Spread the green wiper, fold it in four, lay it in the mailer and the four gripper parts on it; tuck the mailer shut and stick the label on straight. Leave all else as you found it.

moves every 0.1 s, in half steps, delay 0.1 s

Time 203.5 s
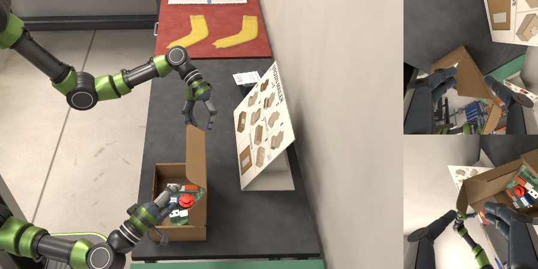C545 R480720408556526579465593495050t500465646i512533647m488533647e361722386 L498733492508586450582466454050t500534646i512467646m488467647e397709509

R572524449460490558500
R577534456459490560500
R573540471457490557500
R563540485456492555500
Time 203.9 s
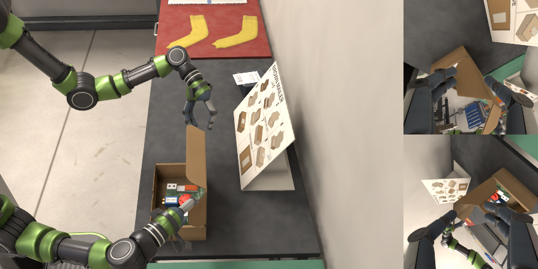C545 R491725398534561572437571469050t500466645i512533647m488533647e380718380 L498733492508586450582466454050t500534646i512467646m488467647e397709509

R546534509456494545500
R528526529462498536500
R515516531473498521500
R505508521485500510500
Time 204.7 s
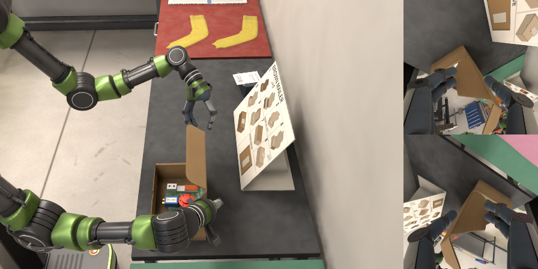C545 R501733400506586550421535450050t500466645i512533647m488533647e400711379 L498733493508586450582466454050t500534646i512467646m488467647e397710509

R497498510 L499498491
R499498530500500503500 L501498470
R498498550 L503498452
R499500562500500503500 L503498439501500502500
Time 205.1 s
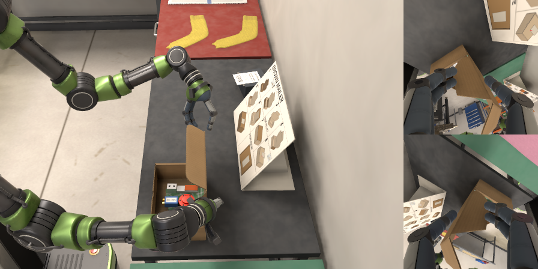C545 R501733401506586550421535450050t500466645i512533647m488533647e400711380 L498733492508586450582466454050t500534646i512467646m488467647e397710508

R499500564 L504498436
R497500566500500503500 L503498434500500503500
R498498556 L502498444
R496498537501500502500 L501498463
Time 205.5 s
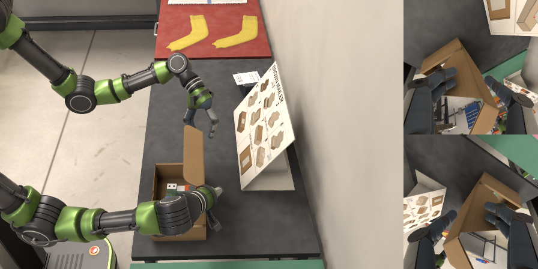C545 R501733412505587550420533449050t500466645i512533647m488534647e400711383 L499733481507587450582467453050t500534646i512467646m488466647e397710504

R487502519502500496500 L489500481498500494500
R465508505504502485500m500498500 L467508491497500485500m500503499
R442516501506502474500 L443516496496500473500
R428518499507502468500 L427518497494498467500m500503499
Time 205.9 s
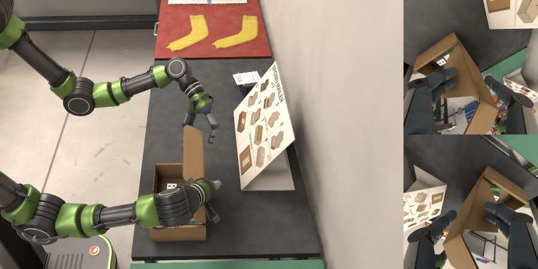C545 R499733416506586550421535449050t500466645i512533647m488534647e398712385 L498733476508586450581465453051t500534646i512467646m488465647e395711503

R424522500507500465500m500498500 L423522498495498465500m500502500
R428528499508500463500 L427528497494498463500m500502500
R433536498510500461500m500498499 L433536498492500461500
R436542499508500460500 L437542500494500460500
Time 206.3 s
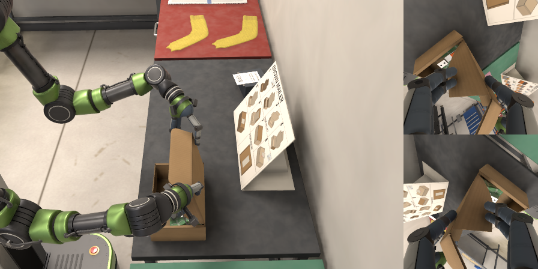C545 R488737416522582553429551451051t500466645i512533647m488534647e379719385 L487737476525582448573449455050t500534646i512467646m488467646e376718501

R440548498507500461500 L440548501494500460500
R444554498506502467500 L445554502495498465500
R452560497505504469500 L451560500495496469500m500501501
R456564497506506474500m500499500 L457564501496494473500m500500501
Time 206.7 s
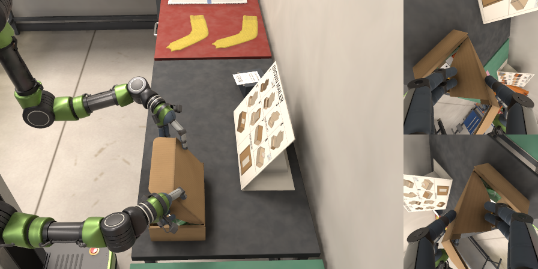C545 R479744416539573556442567454051t500465645i512533647m488533646e361722387 L478744476542572445560433457050t500535646i512467646m488468646e359721499

R467558494505506479500 L465558503498494480500
R479538491t500502500 L479538508498496487500
R489518488501502494500m500499501 L490518510t500498499
L496506508
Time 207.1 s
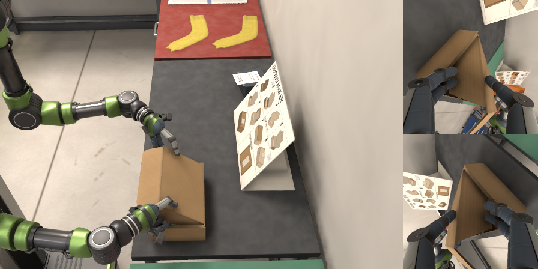C545 R474752415549566557449575457051t500465646i512533647m488533646e352721388 L472752476552566445552425459051t500535646i512467646m488467647e349722497

hold
Lt500498500
Rt500503500 Lm500501499
hold
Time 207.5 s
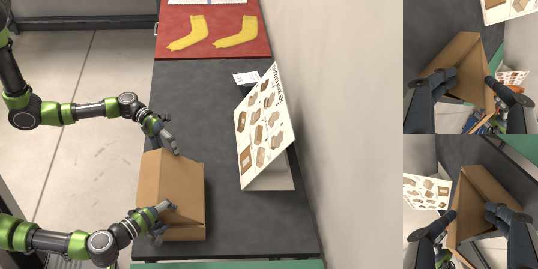C545 R473754414550565557450575457051t500465646i512533647m488533647e351721388 L472754477553565445551424460050t500534645i512467646m488467647e349722497

L498496501t500502500i500496500m500497499
Rm500499499 L499474513t500512500i500488500m500487499
L503450525501502502500t500524500i500480500m500476499
Rt500503499 L514444520513504508500i500480500m500477500
L529454506529508516500t500513500m500486500
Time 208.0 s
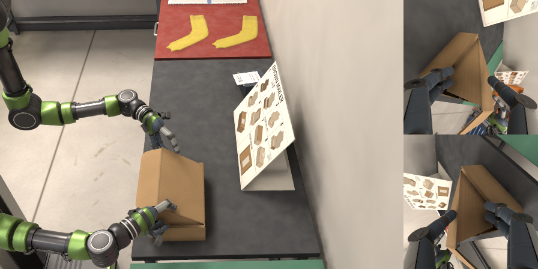C545 R473754414550565557450575457050t500466646i512533647m488533647e351721388 L472751479553565445551424459070t500544646i512458647m488457646e349722497

L545474483544512525500m500496500
L558486471553514531500
L562492463557516533500
L563494461559516535500
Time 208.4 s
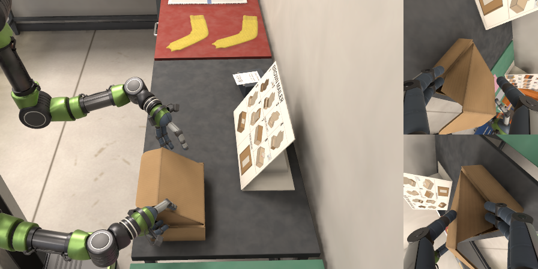C545 R473754414550565557450575457050t500466645i512533647m488533646e351721388 L478746478541580457556441442096t500557646i512444647m488443646e360721499

Rm500499500 L563496458559514535500
L563498458560514533500
L563498458560514533500
L563498458560516533500
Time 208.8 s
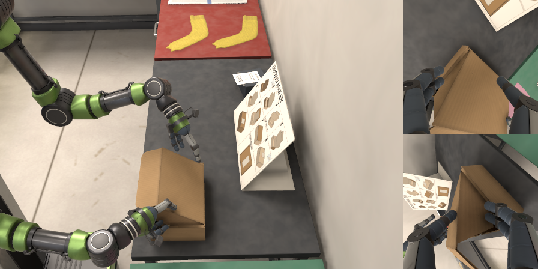C545 R473754414550565557450575457050t500466645i512533647m488533646e351721388 L488746472521597484559475423096t500557646i512444646m488444646e382717497

L562500456559516535500
L557506455559516535500
L540530450557516533500
Rm500499501 L521558446553514531500
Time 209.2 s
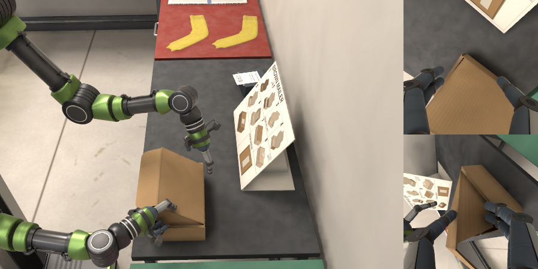C545 R473754414550565557450575457050t500466645i512533647m488533646e351721388 L499747466501599516552513416096t500557646i512444646m488444646e405705488

L500572451543512523500
L486570463532510517500
Rt500503500m500499500 L479556478
R497496500 L479540491
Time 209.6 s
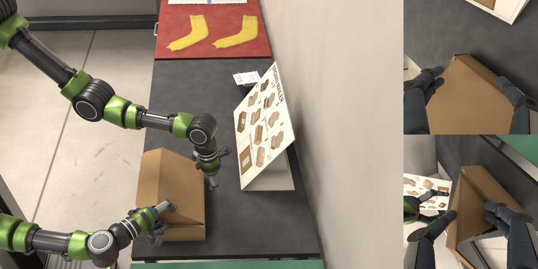C545 R473754414550565557450575457050t500466645i512533647m488533647e351721388 L501756459489591541543541420096t500557646i512444646m488444646e418691476

R491474480 L483524497
R483448455499498498500 L488510501500500500500
R464432449487494495500t500501500
R447430459470490492500t500498500
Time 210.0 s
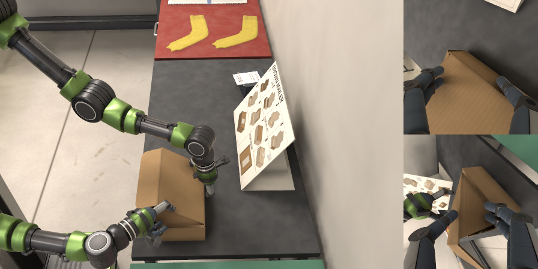C545 R472751411550565557450575457047t500468645i512533647m488533647e351721389 L498762457487588546540547421097t500557646i512444646m488443646e418691474

R429436482455484488500m500501500 Lm500502501
R417442497444480486500 L495502503
R413444508438478485500 Lm500503501
R413448515438478485500 Lm500503501
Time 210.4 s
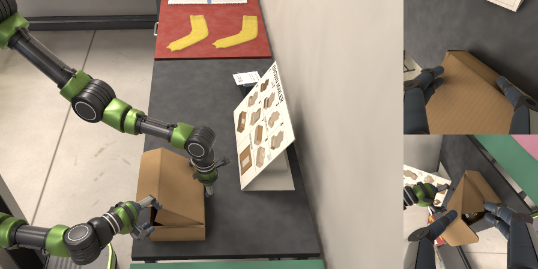C545 R462740406550573546459567439049t500467645i512533647m488533647e343721391 L498762457487588546540547421097t500557646i512444646m488442646e418690474

R428462536439478487500 Lm500503501
R443478562442478487500 Lm500503501
R465498593444478486500 Lm500504501
R480512617446480486500
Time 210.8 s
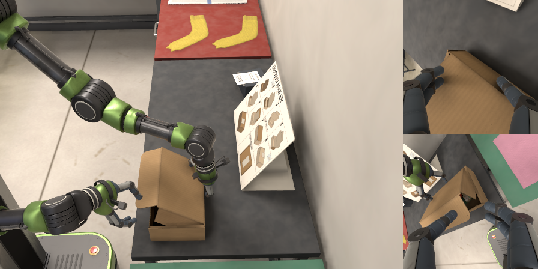C545 R450734410552582525472544414050t500466645i512533647m488533647e333718390 L498762457487588546540548421096t500557646i512444646m488443646e418690474

R489520630449480487500
R493524629454482486500
R500526605468486489500
R505526573 Lm500505501
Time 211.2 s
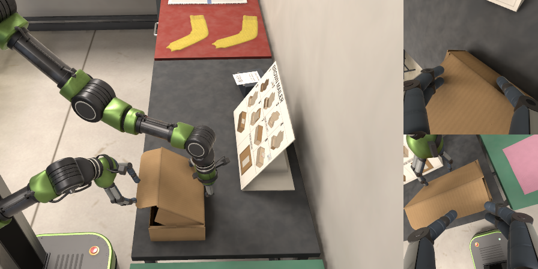C545 R448737429556582506485517403050t500466645i512533647m488533647e336719379 L498762457487588546540548421096t500557646i512444646m488443647e418690474

R505520538
hold
hold
hold
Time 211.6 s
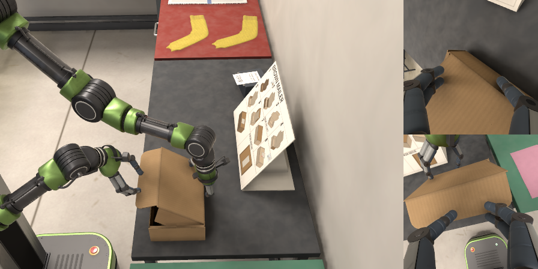C545 R449741438559581501488510401050t500466645i512533647m488533647e341720378 L498762457487588546540548422096t500557646i512444646m488443647e418690474

Lm500506501
hold
R500510503
R503534505 L492504503
R511556505 L491504504m500506501
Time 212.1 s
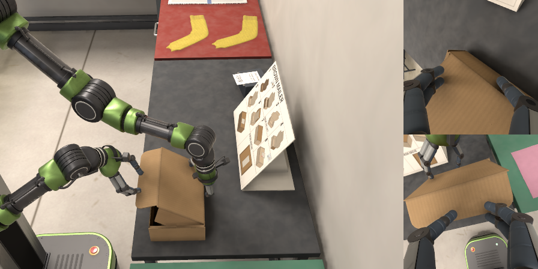C545 R449741438559581502488511401050t500466645i512533647m488533647e341720378 L498762457487588546540548422096t500557646i512444646m488443647e418690474

R521568505499500496500
R530566504500500490500 L493502505498498497500
R537562504500500483500 L493502505
R533556501502500482500 L492504503494496495500
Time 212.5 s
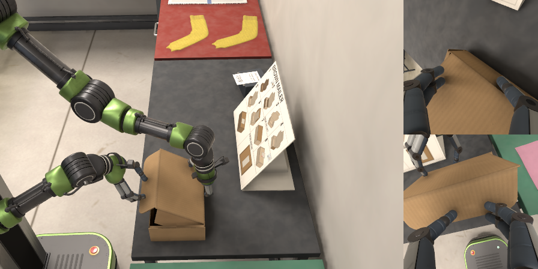C545 R451749438559580501488510401050t500466645i512533647m488534647e342720378 L497762458487588546540547421095t500557646i512444646m488445647e417691474

R518554502500500486500 L491506504488492489500m500503500
R503550500 L491508504484490484500
R493544500t500498501 L489510505483490483500m500502500
R492534499 L489510505485492486500
